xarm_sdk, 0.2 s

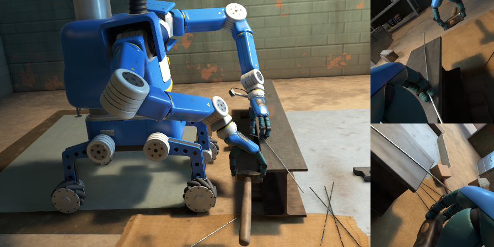R 408 -340 212, -7 -10 -99, 99 -13 -6, 58, tips 14 11 125, 25 79 125, 0 89 126. L 466 -15 213, -10 -13 -99, -41 91 -7, 60, tips 15 -9 124, 21 -84 125, 4 -84 125. Base. Camera 379 -1467 784, -12 94 -33, 99 10 -8
right.set_servo_cartesian([407.9, -339.8, 212.5, -176.7, 6.0, 82.7])
right.set_gripper_position(513)
right.move_thumb(14.4, 11.2, 124.6)
right.move_index(24.8, 79.1, 125.2)
right.move_middle(-0.4, 89.2, 125.8)
left.set_servo_cartesian([466.1, -15.0, 213.4, -175.7, -8.2, -156.1])
left.set_gripper_position(528)
left.move_thumb(15.1, -9.3, 124.0)
left.move_index(20.8, -83.9, 125.4)
left.move_middle(4.0, -84.0, 125.0)
base.move(0.0, 0.0, 0.0)

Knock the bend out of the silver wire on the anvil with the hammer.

right.set_servo_cartesian([408.0, -339.9, 214.4, -176.8, 6.4, 82.7])
right.set_gripper_position(384)
right.move_thumb(17.6, 44.7, 117.6)
right.move_index(20.7, 61.9, 122.5)
right.move_middle(4.0, 74.6, 123.3)
left.set_servo_cartesian([462.3, -18.3, 212.9, -175.8, -8.2, -149.5])
left.set_gripper_position(532)
left.move_thumb(14.9, -9.3, 123.9)
left.move_index(20.7, -84.1, 125.4)
left.move_middle(4.1, -84.9, 125.4)
base.move(0.1, -0.1, 0.0)
